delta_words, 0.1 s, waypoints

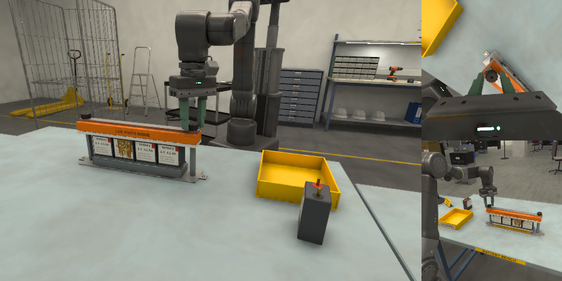R -41 168 599, 0 100 0, -82 0 -58, 37. Base. Camera 321, 1 33 94, 100 -3 0

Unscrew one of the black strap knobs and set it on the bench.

R up 1 cw 39 B500501500
